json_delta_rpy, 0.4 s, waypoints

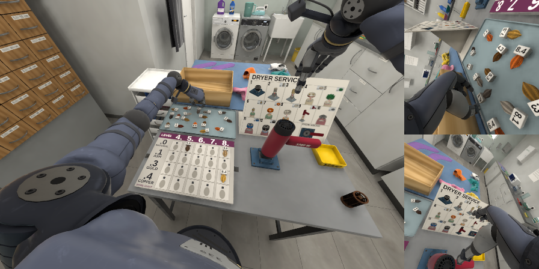R 622 -48 341, 0 0 -100, 100 0 0, 96, tips 15 -12 123, 21 106 124, 4 106 125, -13 107 122, -28 104 102. L 713 367 47, 38 10 -92, -27 96 -1, 19, tips 15 -23 124, 15 -70 125, 7 -43 74, -10 -40 66, -21 -39 60. Base. Head 27 49. Camera 120 36 549, 58 30 -75, 46 -89 0

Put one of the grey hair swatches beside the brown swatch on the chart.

{"right": {"position": {"x": -0.3, "y": 0.2, "z": 0.0}}, "left": {"position": {"x": 3.4, "y": 2.3, "z": -26.5}, "rotation": {"roll": 0.4, "pitch": -0.7, "yaw": 0.4}, "thumb": {"thumb_x": -0.1, "thumb_y": 0.1, "thumb_z": 0.1}, "index": {"index_x": 0.0, "index_y": 1.0, "index_z": 0.0}, "middle": {"middle_x": -0.1, "middle_y": 0.6, "middle_z": -0.1}, "ring": {"ring_x": 0.0, "ring_y": 0.1, "ring_z": -0.4}, "little": {"little_x": 0.2, "little_y": 0.1, "little_z": 0.1}}, "base": {"forward": -0.1, "left": 0.0, "turn_left": 0.0}, "head": {"pan": 0.0, "tilt": -0.1}}
